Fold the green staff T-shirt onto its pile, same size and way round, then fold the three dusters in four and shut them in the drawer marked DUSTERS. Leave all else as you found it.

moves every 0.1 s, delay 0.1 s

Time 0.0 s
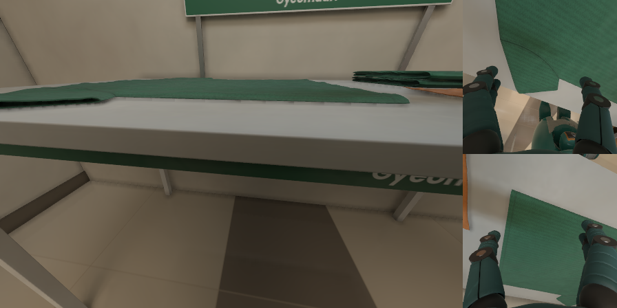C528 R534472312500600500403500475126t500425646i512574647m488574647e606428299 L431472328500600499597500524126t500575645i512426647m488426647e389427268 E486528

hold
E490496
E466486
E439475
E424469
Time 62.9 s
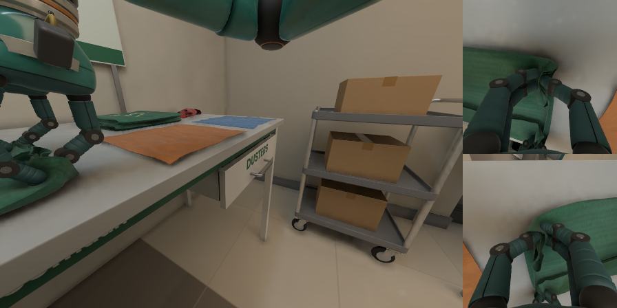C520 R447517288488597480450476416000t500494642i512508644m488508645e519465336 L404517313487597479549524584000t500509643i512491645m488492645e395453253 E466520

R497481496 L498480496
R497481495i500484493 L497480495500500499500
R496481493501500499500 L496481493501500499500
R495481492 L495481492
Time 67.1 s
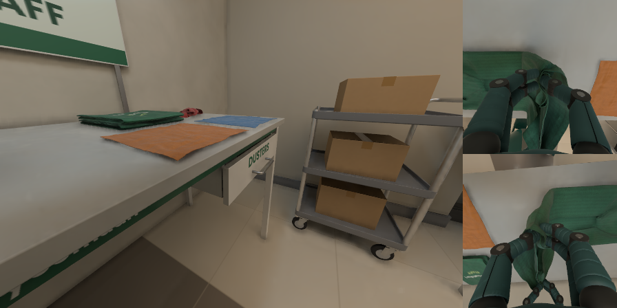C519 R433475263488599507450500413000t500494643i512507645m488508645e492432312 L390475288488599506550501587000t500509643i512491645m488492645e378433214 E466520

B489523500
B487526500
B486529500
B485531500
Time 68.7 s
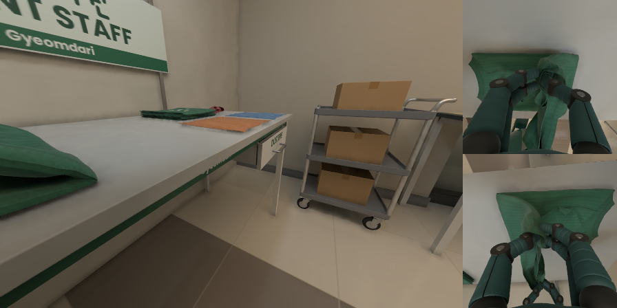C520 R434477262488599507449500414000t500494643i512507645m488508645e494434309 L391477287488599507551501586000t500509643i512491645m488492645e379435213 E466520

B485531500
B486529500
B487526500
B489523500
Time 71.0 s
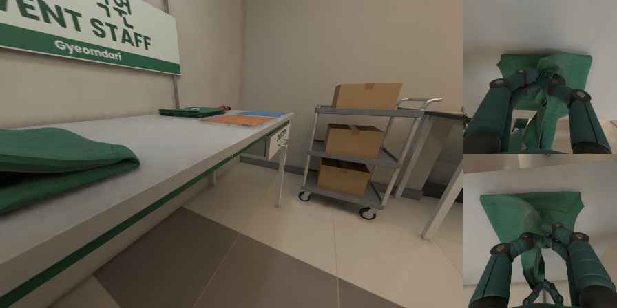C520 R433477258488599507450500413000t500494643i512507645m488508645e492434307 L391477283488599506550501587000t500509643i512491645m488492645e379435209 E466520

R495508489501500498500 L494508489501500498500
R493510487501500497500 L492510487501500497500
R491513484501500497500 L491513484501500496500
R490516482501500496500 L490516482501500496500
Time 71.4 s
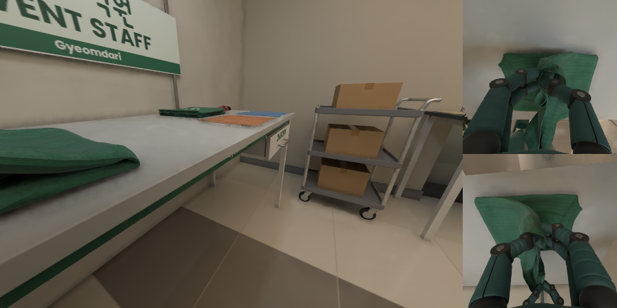C520 R430483252492599508450503413000t500494643i512507645m488508645e487435301 L387483276492599508550497587000t500509643i512491645m488492645e376438202 E466520

R490519481502500496500 L489519481502500496500
R491520481502500496500 L490520482502500496500
R491520483502500496500 L490520483502500495500
R491521484502500496500 L490521484503500495500
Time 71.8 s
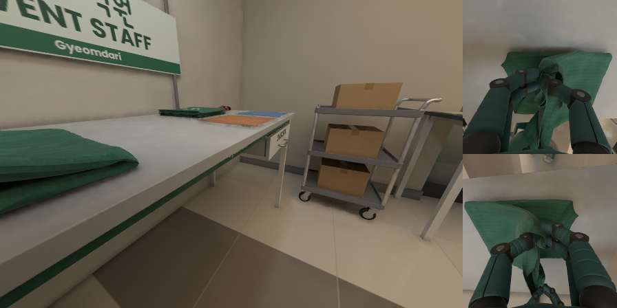C520 R427490245498599511451509413000t500494643i512507645m488508645e480439292 L384490270498599511549492587000t500509643i512491645m488492645e374442190 E466520

R491523485503500495500 L490522485504500495500
R491524486504501494500 L491523486504501494500
R492524486505501494500e486509472 L492524486504501494500
R492525487505500494500e487510471 L492526487505500494500
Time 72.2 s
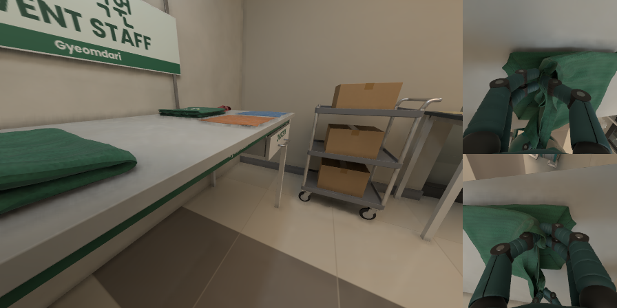C520 R423500239507598517451518415000t500494643i512507645m488508645e473444281 L380500263506598517549482585000t500509643i512492645m488492645e373446179 E466520

R493525489505500495500 L493526489505500494500
R494525490505500496500 L494525490505501495500
R495522492504500497500 L495522492504500497500
R497519494504500498500 L496519494504500498500
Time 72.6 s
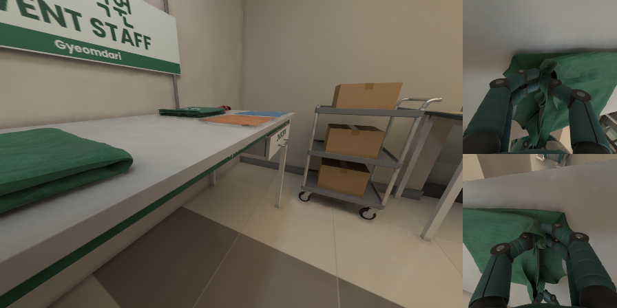C520 R421511235513596524453527416000t500494643i512507645m488507645e469450271 L378511259513596524547473584000t500509643i512492645m488492644e374448171 E466520

R498514496503500499500 L498514496503500498500
R499510497502500499500 L498510497502500499500
R499505499
hold
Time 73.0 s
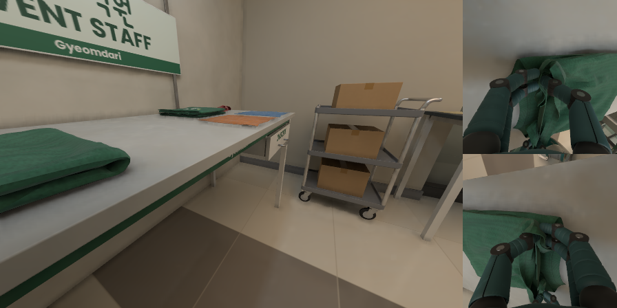C520 R420515233515595527453531417000t500494643i512507645m488507645e467452267 L377515258515595527547469583000t500509643i512492645m488492644e375449169 E466520

L500500500
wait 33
R500501500 L500501500t500481490i500514493m500514494
R500501499499500500500t500514493i500488495m500488495 L500501500499500500500t500485492i500511495m500511495
R500502499498500501500t500501499i500499499m500498499 L500502499498500501500t500486493i500510496m500510496
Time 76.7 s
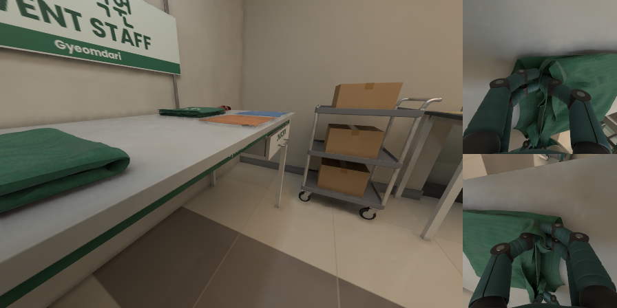C520 R420515233515595527453530417000t500494643i512507645m488507645e467453267 L377515258515595527547469583000t500509643i512492645m488492645e374449169 E466520

R500501499498500501500t500493502i500505501m500505501 L500501499498500501500t500490496i500507498m500506498
R499501499498500501500t500490502i500508501m500508501 L500501499498500501500t500501500i500498500m500498500
R498501498498500501500t500487502i500510501m500511501 L499501498498500501500t500508502i500492502m500492502
R498501498497500502500t500493502i500506501m500506501 L498501497497500502500t500508502
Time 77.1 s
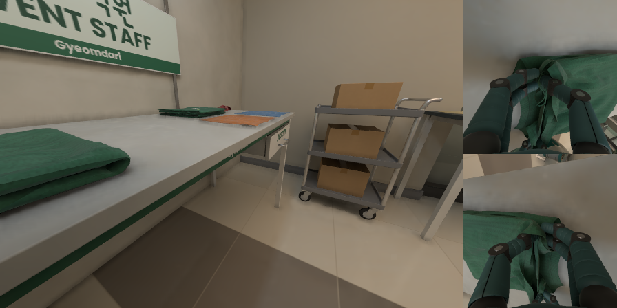C520 R420516233514596524453527416009t500486645i512513646m488513646e468453268 L377516257513596524547473584002t500510644i512491645m488490645e374449170 E466520

R498501497497500502500t500494501i500506501m500506501 L498501497497500502500t500513502i500489501m500489501
R498500497497500502500t500496500i500505500m500504500 L498500497497500502500t500506500i500495500m500495500
R497500495497500502500t500495500i500506500m500506500 L497500495497500502500t500508500i500493500m500492500
R497500494497500502500t500497500i500503500m500503500 L496500494497500502500t500503500i500497500m500497500
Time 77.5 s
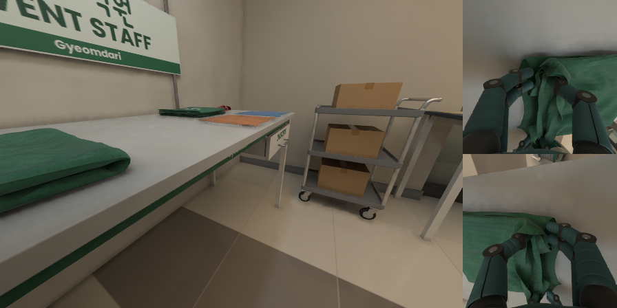C520 R419516231511598519452522415024t500479646i512520647m488520647e468453270 L376516256511598519548478585023t500521645i512481647m488481646e374449171 E466520

R495499491495500503500t500494500i500506500m500506500 L495499491495500503500t500506500i500493500m500493500
R492498487494500504500t500496500i500504500m500504500 L493498488494500503500t500503500i500496500m500496500
R492497487493500504500t500493500i500507500m500507500e499498499 L492497487493500504500t500507500i500493500m500493500
R493496487494500503500t500497500i500503500m500503500 L492495487494500504500t500503500i500496500m500496500
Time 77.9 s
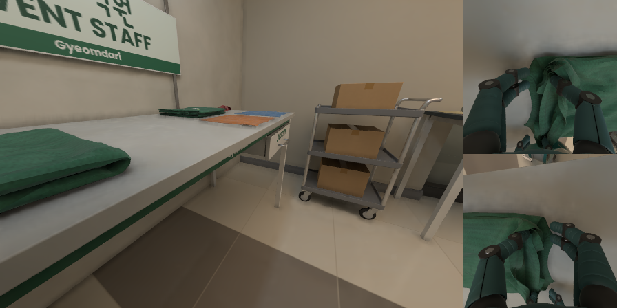C520 R416516227506599512451514414035t500473646i512525647m488525647e468454270 L373516251507599512549486586035t500526645i512475647m488475647e374448170 E466520

R494491490495500502500t500494500i500506500m500506500 L494491489495500503500t500507500i500493500m500493500
R496487492497500502500t500497500i500504500m500503500 L496487491t500503500i500496500m500497500
R497484496t500494500i500506500m500506500 L497484496t500506500i500494500m500494500
R499485499t500497500i500503500m500503500 L499485500i500497500m500497500
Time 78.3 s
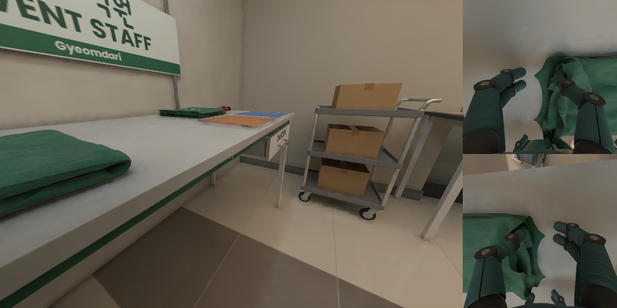C520 R414512222503600506451507413046t500468646i512531647m488531647e468452269 L371512247503600506549493587047t500532646i512469647m488469647e375448169 E466520

R502488503501500499500t500495500i500505500m500505500 L502488503t500505500i500495500m500495500
R504490507 L504490506501500499500
R505492508502500499500t500497500i500504500m500504500 L505492508502500499500t500503500m500496500
R505494508502500499500t500498500i500503500m500503500 L505494508502500499500i500497500
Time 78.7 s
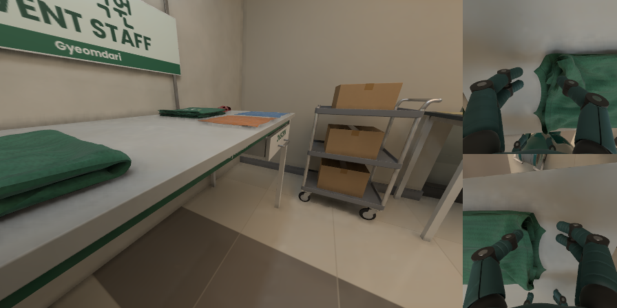C520 R415507224504600507451508413055t500463646i512536647m488535647e469450270 L372507248504600507549492587056t500537646i512464647m488464647e375447170 E466520

R504496507t500498500 L504496507t500502500i500498500
R503497506501500499500 L503497506501500499500
hold
L501500501
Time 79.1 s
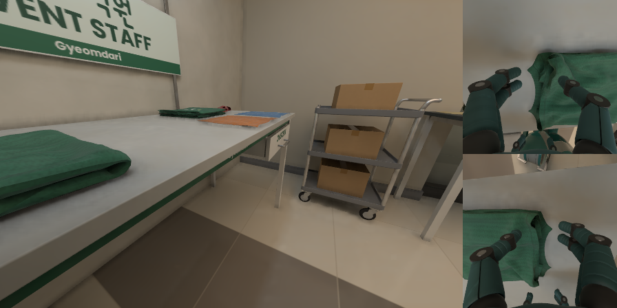C520 R417505227505599509451511413059t500461646i512538647m488537647e469449272 L373505251505599509549489586060t500539646i512462647m488463647e374447171 E466520

hold
hold
hold
R500503501m500501500 L501503501m500499500e499507501
R500506502t500498500i500502500m500502500 L502506501t500502500i500498500m500498500e499508501
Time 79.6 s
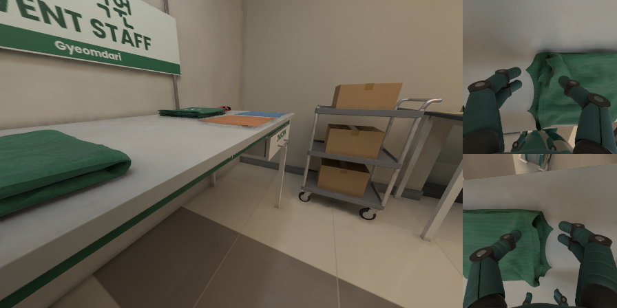C520 R417506227505599509451511413060t500461646i512538647m488538647e469449272 L374506252505599509549489586060t500539646i512462647m488462647e374448172 E466520

R500509504 L502511502e499505501
R500512505501500500500t500498500i500503500m500503500 L503513503501500499500t500502500i500497500m500497500e500500501
R501516505501500499500i500502500 L503516503501500499500i500498500m500498500e499503501
R501516503501500499500t500499500 L502516502t500501500e499504500
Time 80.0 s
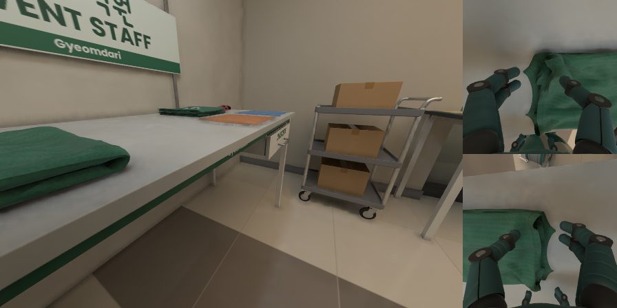C520 R417509229506599510451512414064t500459646i512540647m488540647e469451273 L375509253506599510549488586064t500541645i512460647m488460647e374448172 E466520

R500515502t500499500 L501517501501500500500t500501500
R500516501501500500500 L501517501
R500517500 L500516500
R500516499 L500516500
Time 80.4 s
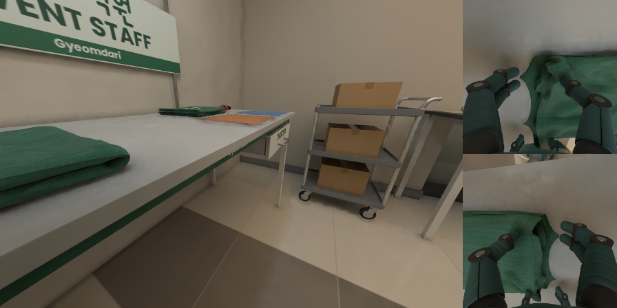C520 R416517234506599511450513415065t500458646i512540647m488541647e468455277 L374517259506599511550487585065t500542645i512460647m488460647e372450178 E466520

R500512500 L500513500
R500509500 L500509500
hold
hold
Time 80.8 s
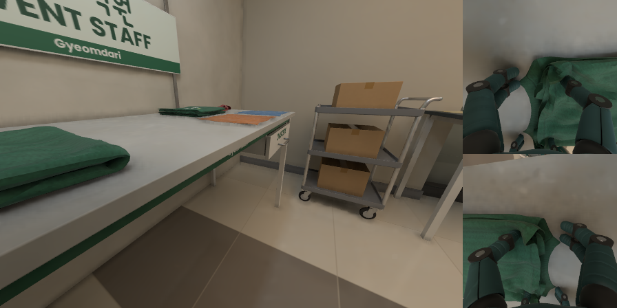C520 R416520234506599511450513415065t500458646i512540647m488540647e468458278 L375521259506599511550488585065t500542645i512460647m488460646e371451179 E466520

Ri500501500 Lm500499500
Rm500501500 Li500499500
hold
Rt500499500
Lt500501500
Ri500502500
Rm500502500 Li500499500
Lm500498501
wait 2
R500501501i500501500m500501500 L500502501501500499500m500499500
R501502502501500499500t500505500i500496500m500496500 L501502502t500493500i500506500m500505500
R501502503t500514498i500489499m500489499 L501503502t500483498i500513499m500513499
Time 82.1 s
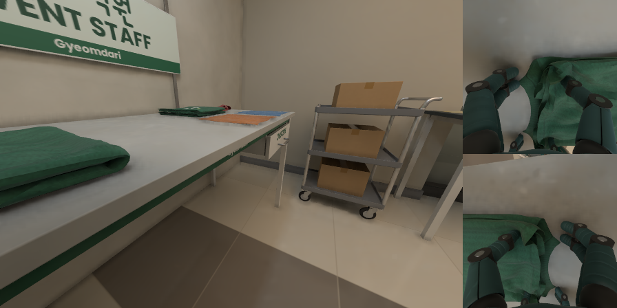C520 R416520234506599511450513415066t500458646i512541646m488541646e468458278 L375521259507599511550487585065t500541645i512460647m488459646e371451179 E466520

R501502503501500499500t500517497i500486499m500486499 L501503502501500499500t500473494i500521497m500522497
R502501503501500499500t500524494i500480497m500480497 L501502503502500499500t500473492i500522495m500524495
R502500502501500499500t500519495i500484497m500484497 L501500502t500483495i500516497m500517497
R501500502502500499500t500491503i500505501m500504501 L501500501501500499500t500495500i500507499m500508499
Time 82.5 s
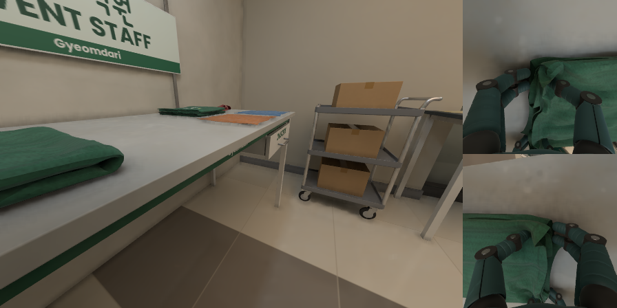C520 R417521236507599513450515415023t500482641i512522644m488522644e468458278 L375521260507599513550485585015t500514639i512482643m488482643e371452179 E466520

R501500502i500508503m500509503 L501500502501500499500t500501502i500502501m500502501
R501500502501500499500t500481505m500510503 L501500502t500505503i500497502m500497502
R501500503501500499500t500491503i500501501m500501501 L501501503502500499500t500509504i500493503m500493503
R501501502502500499500i500499500 L501501503t500513504i500489503m500490502
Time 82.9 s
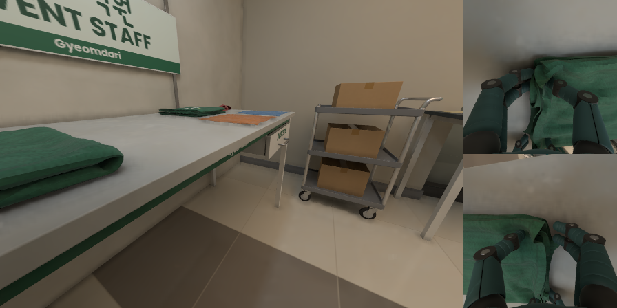C520 R417520237509599515450517415047t500465646i512529647m488530647e468457278 L376521261509598515550483585020t500518643i512481645m488481645e371452179 E466520

R501502502t500503500i500496500m500496500 L501501502502500499500t500510503i500493502m500493502
R501502503502500499500t500507499i500497500 L501500502t500507502
R502502504502500498500t500508498i500496500m500495500 L501501502502500499500t500502501i500500501m500499501
R501501503502500498500t500508499i500497500 L501501502t500495499i500504499m500503499
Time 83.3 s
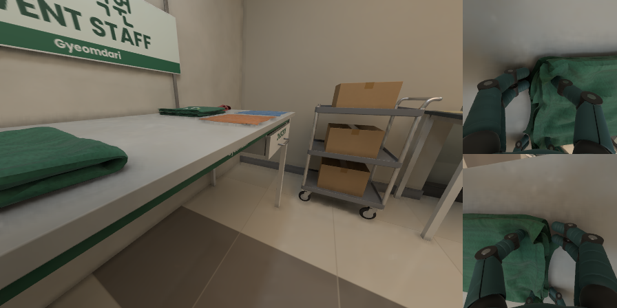C520 R418521238510598517450520415039t500470646i512526646m488526646e468457277 L376521262510598517550480584035t500527646i512475647m488475646e371452178 E466520

R501501502502500499500t500506498i500496499m500496499 L501502502502500499500t500487497i500509498m500509498
R501501502503500499500t500516495i500489497m500489497 L502502503503500498500t500479492i500515495m500516495
R501501502503500498500t500524491i500481494m500481494 L501501502503500498500t500476490i500519494m500519494
R501501502503500498500t500524490i500481493m500481493 L501500501503500498500t500482492i500516495m500516495
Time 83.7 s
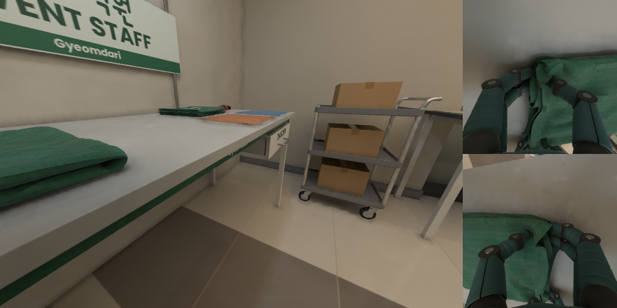C520 R418521239513597521451525416007t500489641i512512643m488513643e467457275 L377521263512597521549475583004t500509640i512489643m488488643e371452177 E466520

R501500502503500498500t500517493i500485495m500485495 L501500501503500498500t500489496i500510497m500510497
R501500502504500498500i500488497m500488497 L501501502503500498500t500490497i500508498m500509498
R501501501504500498500 L501501502504500498500t500488495i500510497m500510497
R501501501504500497500t500515493i500487495m500487495 L501501502505500497500t500487494m500511496
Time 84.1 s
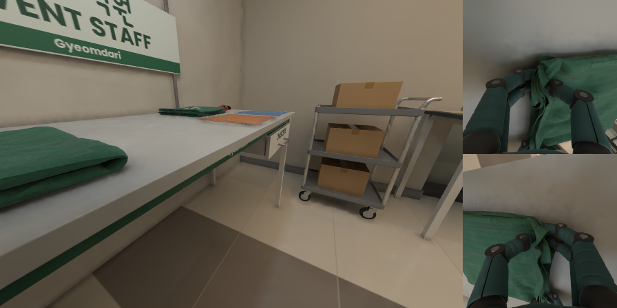C520 R419521239515595526452530418004t500489641i512510644m488510644e467457272 L377521264515595526549470582004t500510642i512489644m488488644e372452176 E466520

R501501502505500497500t500516493i500486495m500487495 L501501502505500497500t500485493i500513495m500513495
R501501502507500497500t500517492i500486494 L501501502506500496500t500483492i500514495m500515495
R501501502507500496500m500486495 L501501502506500496500m500515494
R501501502t500518491 L501501502504500498500t500482491i500514494
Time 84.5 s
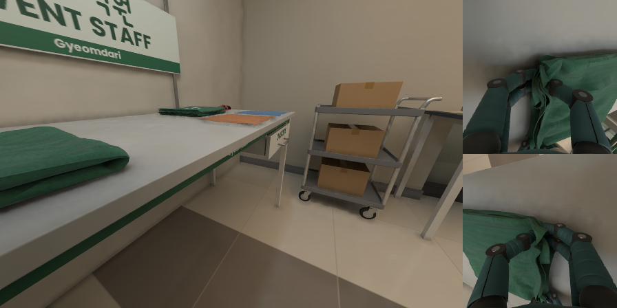C520 R419521240520592534454540421004t500489642i512510644m488510644e466458266 L378521265520592534547461579003t500510642i512490644m488489645e373451172 E466520

R501501502i500485494 L501501502t500481490i500515493m500516493
R502500503m500486494 L501500502
Rt500519491m500485494 L501500502
R501500501i500485493 L501500502
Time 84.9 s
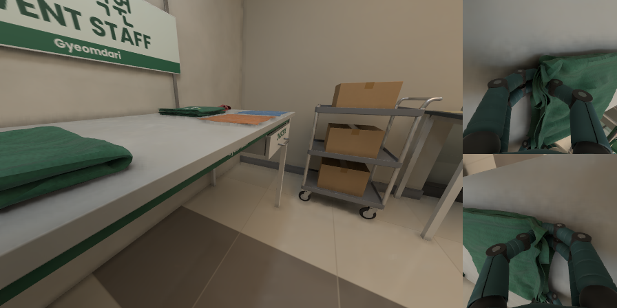C520 R420521241520591535454541421003t500489643i512510645m488510644e466458267 L378521265520591535547460579003t500510643i512490644m488489645e373451172 E466520

R500500501
Rt500520490i500484493m500484493
hold
hold
R500498500t500520489i500483492e500493498 L500498500
